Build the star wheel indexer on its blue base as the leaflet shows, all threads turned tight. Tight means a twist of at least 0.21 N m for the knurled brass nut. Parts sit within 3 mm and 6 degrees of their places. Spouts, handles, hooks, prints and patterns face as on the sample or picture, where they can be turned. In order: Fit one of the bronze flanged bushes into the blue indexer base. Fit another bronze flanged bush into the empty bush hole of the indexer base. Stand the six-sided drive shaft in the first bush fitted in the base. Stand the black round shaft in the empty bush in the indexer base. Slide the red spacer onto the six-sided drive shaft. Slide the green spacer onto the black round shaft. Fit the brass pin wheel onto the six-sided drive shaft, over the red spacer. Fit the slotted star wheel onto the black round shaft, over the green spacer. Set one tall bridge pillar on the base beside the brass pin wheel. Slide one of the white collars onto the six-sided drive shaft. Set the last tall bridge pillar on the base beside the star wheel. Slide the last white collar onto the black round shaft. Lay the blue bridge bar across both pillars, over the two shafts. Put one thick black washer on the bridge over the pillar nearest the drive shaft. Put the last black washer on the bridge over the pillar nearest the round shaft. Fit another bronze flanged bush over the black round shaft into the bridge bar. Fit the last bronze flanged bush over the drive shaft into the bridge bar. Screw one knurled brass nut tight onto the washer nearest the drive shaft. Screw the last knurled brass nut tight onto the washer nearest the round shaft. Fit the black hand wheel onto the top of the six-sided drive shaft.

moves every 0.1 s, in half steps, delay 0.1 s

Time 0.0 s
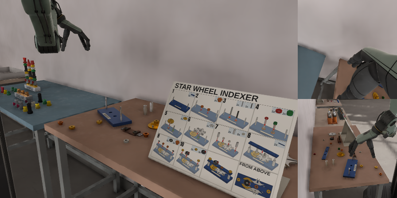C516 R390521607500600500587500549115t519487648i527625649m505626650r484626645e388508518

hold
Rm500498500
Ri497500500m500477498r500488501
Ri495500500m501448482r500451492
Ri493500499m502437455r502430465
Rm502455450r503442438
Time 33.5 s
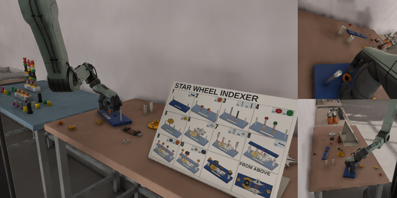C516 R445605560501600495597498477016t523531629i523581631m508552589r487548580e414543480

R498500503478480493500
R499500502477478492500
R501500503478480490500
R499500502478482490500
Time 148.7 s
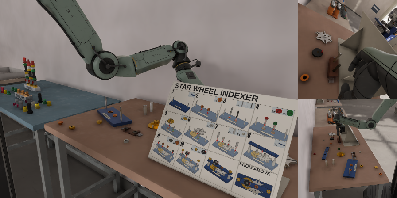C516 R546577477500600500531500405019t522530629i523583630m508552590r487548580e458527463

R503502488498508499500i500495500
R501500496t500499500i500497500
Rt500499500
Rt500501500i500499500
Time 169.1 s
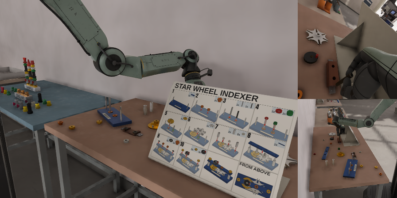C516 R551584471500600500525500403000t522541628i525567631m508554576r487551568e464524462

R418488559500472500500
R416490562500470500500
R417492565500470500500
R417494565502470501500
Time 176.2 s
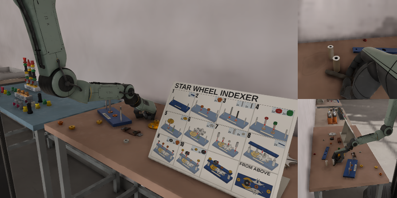C516 R493611553487586550597500526000t523541629i524567631m508552589r487548580e422539448

Rt501507496i502493495m500499496r500500496
hold
Rt500507497i501493497m500500496r500500496
Rt500505498i500494497m500500496r500500497
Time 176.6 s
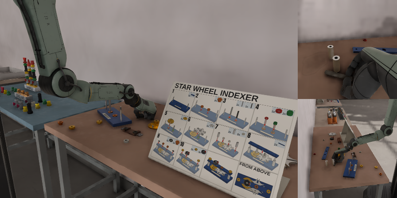C516 R493611553487586550597500526000t523542628i525566630m508552586r487549576e422539448

Rt500503499i500496499m500500496r500500497
Rt500504499i501496498m500500496r500501497
Rt500503499m500500496r500501497
Rt501504499m500500497r500501497
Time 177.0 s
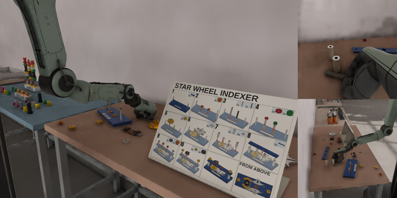C516 R493611553487586550597500526000t523542628i525566630m508552581r487549572e422539448

Rm500501497r500501497
R496496499r500501498
R494490498t500505498m500502498r500502498
R491488499t500504499i500497499
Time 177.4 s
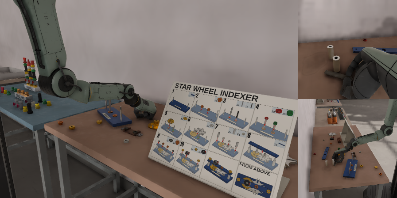C516 R493611552487586550597500526000t523542628i525566630m508553577r487550568e421540447

R488488497m500501500r500501500
R488488497m500500501r500500501
R489492498t501504498i501495497
R496496499t501505498i501494497
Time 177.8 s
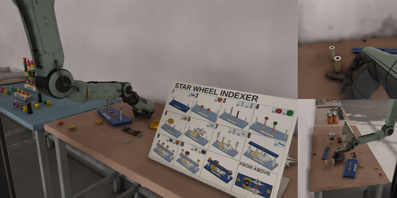C516 R490609552487586550597500526000t522542629i525567631m508554576r487552568e419540445

Rt501506497i501493496m500500499r500500499
R500498500t501507497
Rt502508496i502492495
hold
R500496500497500501500t501509496i502490495
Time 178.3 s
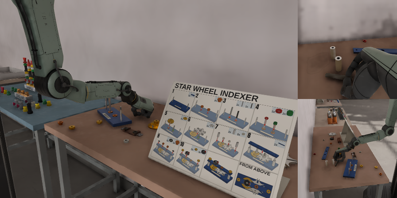C516 R490608552487586550597500526000t523542629i525566631m508554576r487552567e419540445

R500494500494500498500
R499490502488498497500
R497488501482498495500
R496484502476500494500
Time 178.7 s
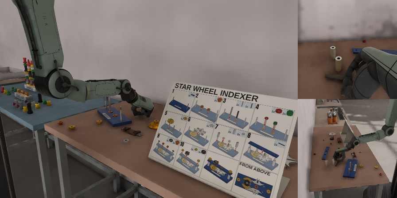C516 R489607552488589544596500526000t522542629i525566631m508554576r487552567e420540446

R494482501472500491500
R493482503471498493500
R495482504471498493500
R496482502469498492500
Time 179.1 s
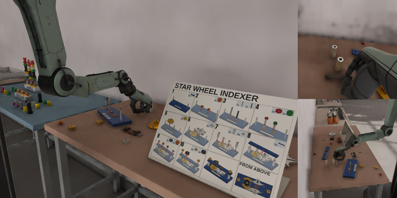C516 R488604551493596527596500526000t522542629i525566631m508554576r487552567e421539450

R496482502469498492500
R493484503469500492500
R493486503469500492500
R496486502471498493500
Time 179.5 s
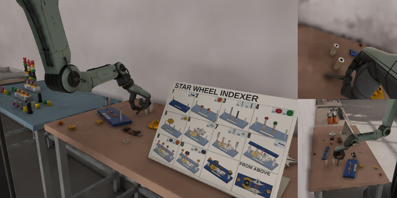C516 R488600550499600504596500527000t522542629i525566631m508554576r487552567e423538458

R496488502471498493500
R494490501469498492500
R493490503469498492500
R495490504471500490500
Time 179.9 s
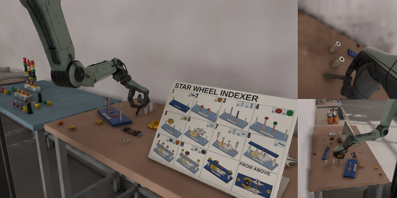C516 R487598550505598482596500528000t522542629i525566631m508554576r487552567e425535467

R496490502471500490500
R493492503471498493500
R493494503471498493500
R494496501469500492500
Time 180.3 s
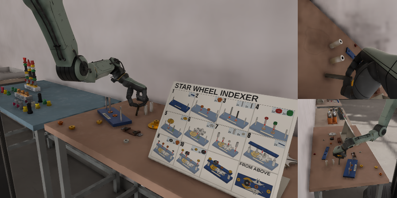C516 R486595549512591461596500529000t522542629i525566631m508554576r487552567e426531477

R494498501471500490500t502510496
R495498504472498491500
R496498502476498494500
R497500501482500495500
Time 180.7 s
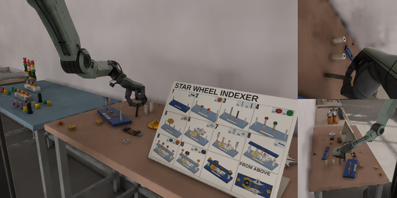C516 R485594549519577440595500530000t523542629i525566632m508554576r487552567e427524492

R497500501486500496500
R497500501489500498500
R498500499494500498500
R500500500497500498500
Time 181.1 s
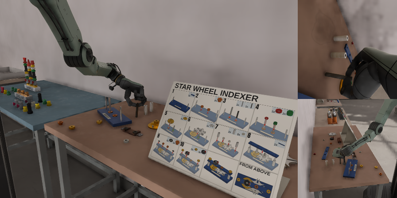C516 R485594549521571432595500530000t523542629i525566632m508554576r487552567e427521497

hold
hold
R497490501
R494478498
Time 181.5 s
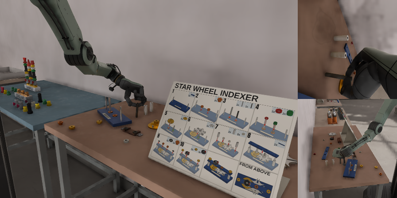C516 R485594549522569431595500530000t523542629i525566632m508554576r487552567e427520498

R485470497
R476470494
R468474494
R464480493
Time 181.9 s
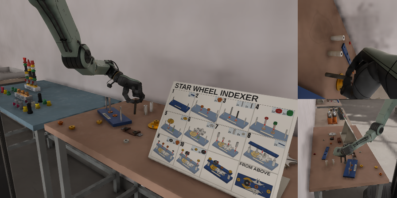C516 R481588548522570432595500530000t523542629i525566632m508554576r487552567e424524493

R461484494
R461488491
R459492493
R459494493
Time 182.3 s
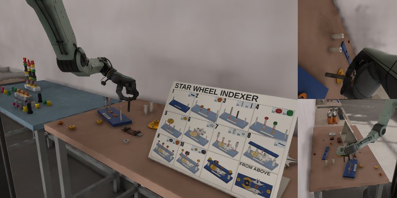C516 R472584546522570432595500530000t523542629i525566632m508554576r487552567e420526489

R459496493
R459500493
R459502493
R462506492
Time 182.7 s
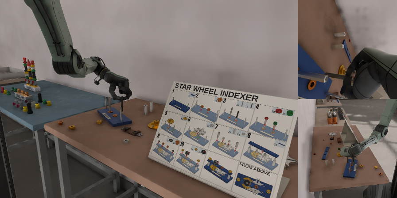C516 R463584545522570432595499530000t523542629i525566632m508554576r487552567e416528487

R468508494
R476510496
R485508497
R494506498
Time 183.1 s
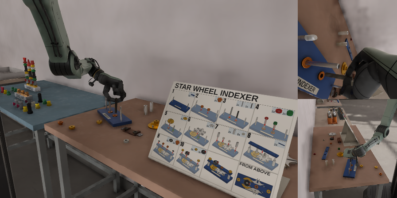C516 R457586544522570432595500530000t523542629i525566632m508554576r487552567e415528486

R498504499
hold
hold
R503502499
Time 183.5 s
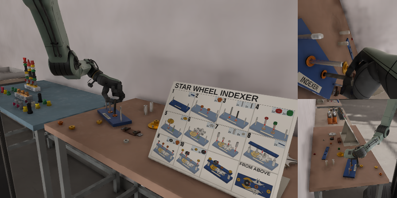C516 R456587543522569431595500530000t523542629i525566632m508554576r487552567e414528486

R504506498
R502508497
R501508498
R500506500
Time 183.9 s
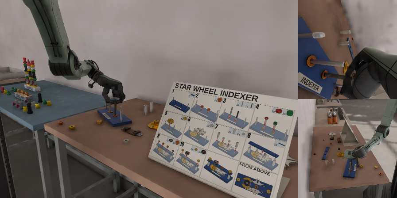C516 R456588543521569431596500530000t523542629i525566632m508554576r487552567e415528486

R500506500
R500506500
R499506502
hold
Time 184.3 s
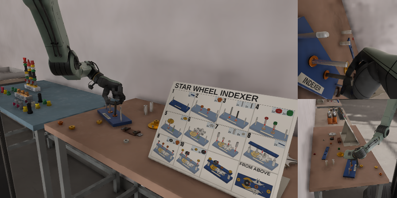C516 R456590543521569431595500530000t523542629i525566632m508554576r487552567e415528486

hold
hold
R497502501
R494504501
R494506501
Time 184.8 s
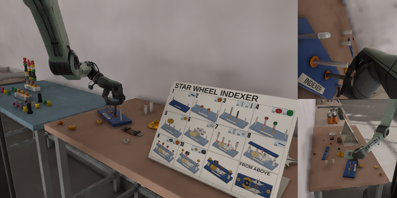C516 R456590543521570431595500530000t523542629i525566632m508554576r487552567e414528487

R496506502
R496506502
R497506501
R500508500
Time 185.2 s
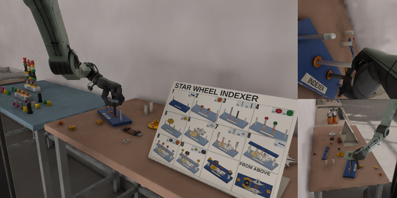C516 R455592544522569431596500530000t523542629i525566632m508554576r487552567e414527488

R500506500
hold
hold
Rt501505498i501495498
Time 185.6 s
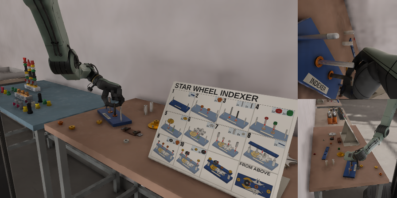C516 R455592544522569431596500530000t523542629i525566632m508554576r487552567e414527488

R500500500t499500500i500499500
Rt500499500i500501500
Rt500499500
Rt501499500i500501500
Rt501498500i500502500
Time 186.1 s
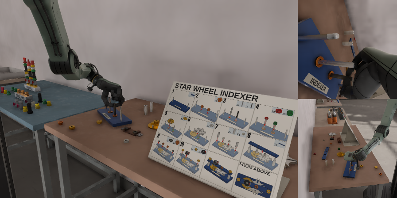C516 R455592544521570431595500530001t523541629i525568632m508554576r487552567e414527488

Rt500494500i499506500m500500501r500500501
Rt499493500i499510499m500499506r500498505
Rt499496500i499507499m500498509r500497508
R500494500t499501499i500501499m500498509r500497508
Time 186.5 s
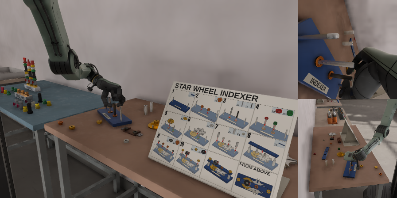C516 R455593544521570431595500530011t523534629i524577631m508553581r487550572e414527488

R500486500t500499499i500501499m499500507r500499506
R500476500i500503500r500500504
R501470498t500498500m500501503
R507464497505502503500r500500502
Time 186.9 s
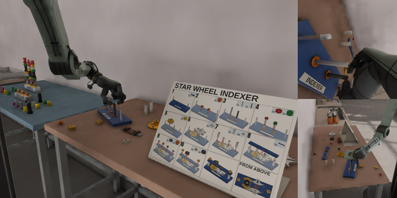C516 R455588544522570432595500530013t523534628i524579631m508552589r487549579e414528487

R518460498514508504500
R535460497521512504500
R554466497527514506500
R567474496531516508500
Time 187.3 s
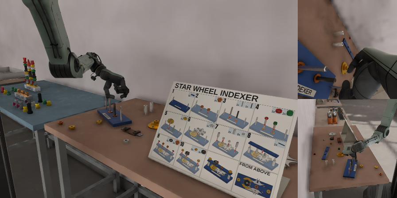C516 R460581544515578440597500524013t523534629i524579631m508553589r487548580e416530483

R573484495532516506500
R574492493531516504500
R574498493532516502500
R572500492532518502500
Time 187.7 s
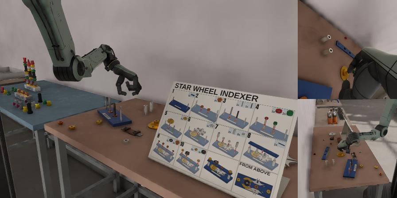C516 R476578543504591460599501511013t523534629i524579631m508553589r487548580e423532477

R572502492533518500500
R570506491533516500500
R564508490532514499500
R556506491527512496500
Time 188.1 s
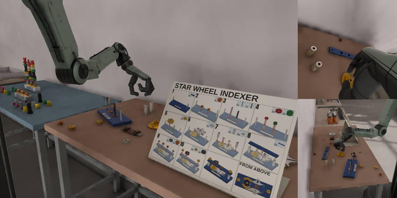C516 R491579543499599483600501498013t523534629i524579631m508553589r487548580e427534471

R546504492521510497500
R532504495516508498500
R521504497511506498500
R513502499
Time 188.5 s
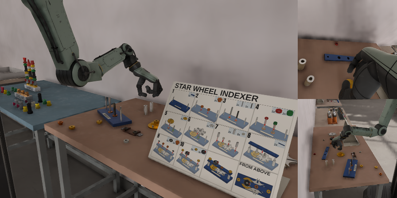C516 R501580542499600498600501491013t523534629i524579631m508553589r487548580e429535467

hold
R500500500501500498500
hold
hold
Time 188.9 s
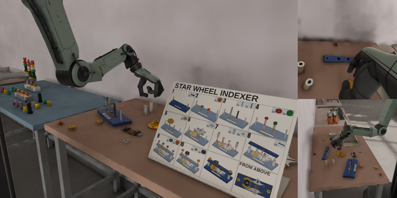C516 R502581542500600500600500490013t523534629i524579631m508553589r487548580e430535466

B503500500
B512500500
B526500500
B539500500
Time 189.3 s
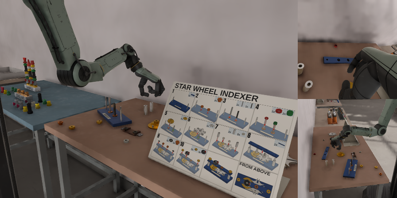C516 R505580544501600500600499490013t523534629i524579631m508553589r487548580e434535469

R509506504 B546500500
B548500500
B546500501
B538500501
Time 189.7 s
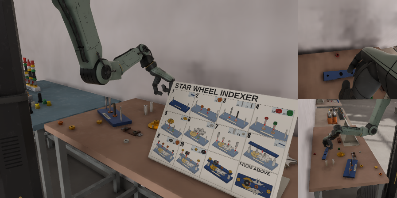C516 R523581554500600500600500490013t523534629i524579631m508553589r487548580e448535476

B525500500
B511500500
hold
hold
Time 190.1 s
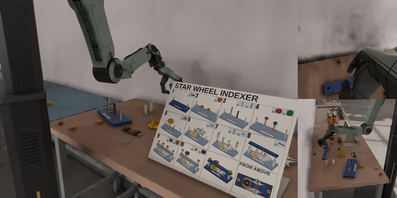C516 R531581558500600500600500491013t523534629i524579631m508553589r487548580e458535482

hold
hold
hold
R506496502t500497500i499503499
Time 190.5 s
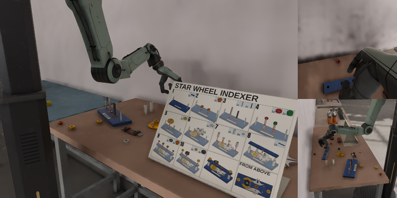C516 R530581558500600500600500491013t523534629i524579631m508553589r487548580e458535482

R512490500t500496500
R526496500500502500500
R544512503500504500500i500501500
R562530505500504500500
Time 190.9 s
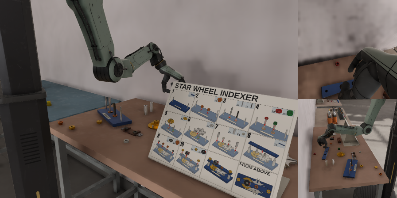C516 R534580558500600500599500489018t523530628i523582630m508553589r487548580e459534483

R573544505500504500500
R575552506500506500500
R573556505501506498500
R567558503501506498500
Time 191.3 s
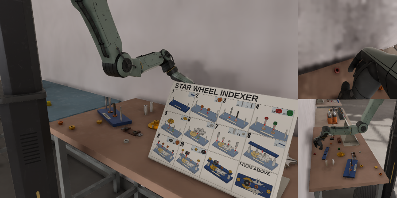C516 R550590560499600499599501486018t523530629i523582630m508553589r487548580e468531489

R558554502
R544546503501504498500
R529540503
R515528503501502498500
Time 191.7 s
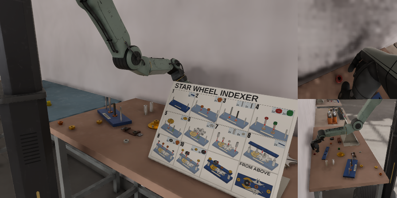C516 R562602560499600499598501482018t523530629i523582630m508553589r487548580e477524496

R506518502
hold
R501502498
hold
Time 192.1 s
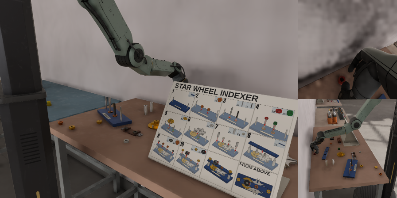C516 R563605560500600500598500482018t523530629i523582630m508553589r487548580e480522499

hold
R499504504
R497512508
R497518508
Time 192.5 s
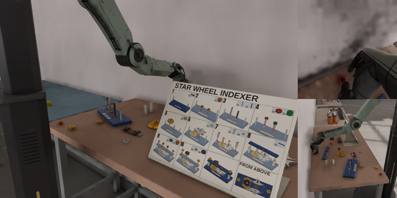C516 R563606561500600500598500482018t523530629i523582630m508553589r487548580e480522499

R499522504
R499518502
R500510500
R500504500
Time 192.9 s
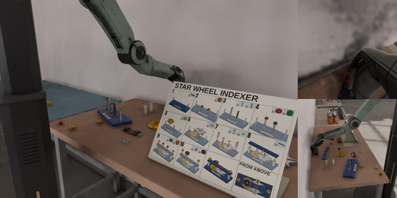C516 R563610562500600500598500482018t523530629i523582630m508553589r487548580e482520502

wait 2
Rt500503500i500497500
Rt500505500i501496500
Ri501496500
Ri500496500
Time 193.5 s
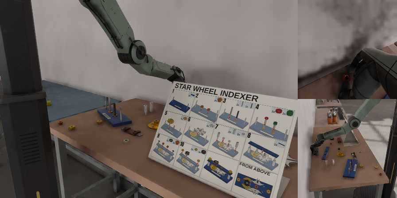C516 R563610562500600500598500482015t523532629i523580630m508553589r487548580e482519502

Rt500502500i500496500
Ri500496500
Rt500502500i501496500
Rt500503500i501496500
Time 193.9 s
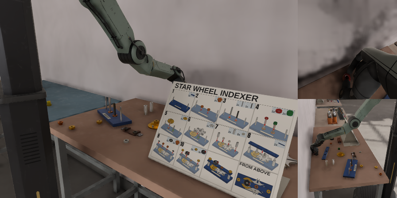C516 R563610562500600500598500482009t523536629i524575630m508553589r487548580e482519502

Rt500499500i500499500
Rt500502499i500498499m500500498r500500498
Rt500502498m500499496r500500496
Rt500504499i500497499
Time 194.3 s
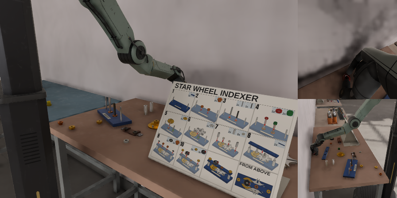C516 R563610562500600500598500482008t522536629i524573630m508553588r487548579e482519502

Rm500500496r500500496
Ri501496499m500500497
Rt500505498i501495498m500500496r500501497
Rt500506498i501494498m500500496r500501497
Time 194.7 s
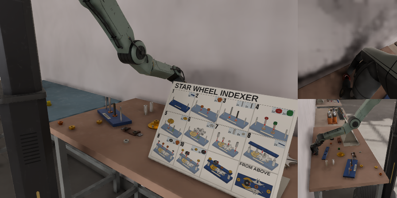C516 R563610562500600500598500482007t522537629i524573631m508552583r487549574e482519502

hold
Rt501507497i501493497m500501497r500501497
hold
Rm500501497r500501497
